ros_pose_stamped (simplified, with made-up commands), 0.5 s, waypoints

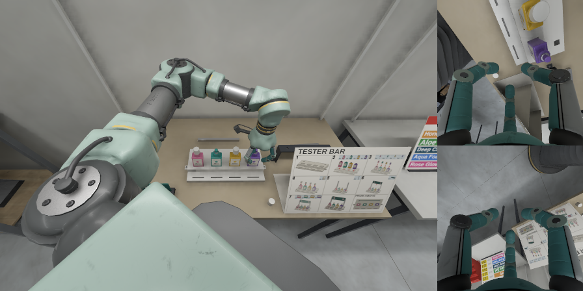R 335 -459 1219, 0 0 -100, 42 91 0, 44, tips 0 -30 147, 26 15 146, -26 16 147. L 455 150 1028, -1 2 -100, 71 71 1, 43, tips 0 29 146, 26 -15 147, -26 -15 146. Base. Head 38 50. Camera 87 46 1517, 51 40 -76, 61 -79 0
right_pose: {position: {x: 0.3347, y: -0.4589, z: 1.2186}, orientation: {x: -0.217, y: -0.976, z: 0.000, w: 0.003}}
right_gripper: {position: 0.0443}
right_thumb: {thumb_x: 0.0000, thumb_y: -0.0303, thumb_z: 0.1470}
right_index: {index_x: 0.0259, index_y: 0.0148, index_z: 0.1465}
right_middle: {middle_x: -0.0259, middle_y: 0.0155, middle_z: 0.1466}
left_pose: {position: {x: 0.4552, y: 0.1502, z: 1.0282}, orientation: {x: -0.382, y: -0.924, z: -0.006, w: 0.005}}
left_gripper: {position: 0.0434}
left_thumb: {thumb_x: 0.0000, thumb_y: 0.0295, thumb_z: 0.1462}
left_index: {index_x: 0.0260, index_y: -0.0148, index_z: 0.1466}
left_middle: {middle_x: -0.0255, middle_y: -0.0152, middle_z: 0.1462}
base: {forward: 0.0000, left: 0.0000, turn_left: 0.000}
head: {pan: 0.660, tilt: 0.868}

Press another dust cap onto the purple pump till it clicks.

right_pose: {position: {x: 0.3342, y: -0.4596, z: 1.2184}, orientation: {x: -0.217, y: -0.976, z: 0.000, w: 0.002}}
right_gripper: {position: 0.0435}
right_index: {index_x: 0.0260, index_y: 0.0150, index_z: 0.1464}
right_middle: {middle_x: -0.0259, middle_y: 0.0154, middle_z: 0.1466}
left_pose: {position: {x: 0.4282, y: 0.0369, z: 1.0137}, orientation: {x: -0.545, y: -0.838, z: 0.000, w: 0.001}}
left_gripper: {position: 0.0432}
left_thumb: {thumb_x: 0.0000, thumb_y: 0.0287, thumb_z: 0.1461}
left_index: {index_x: 0.0255, index_y: -0.0152, index_z: 0.1465}
left_middle: {middle_x: -0.0256, middle_y: -0.0154, middle_z: 0.1462}
base: {forward: 0.0000, left: 0.0001, turn_left: 0.000}
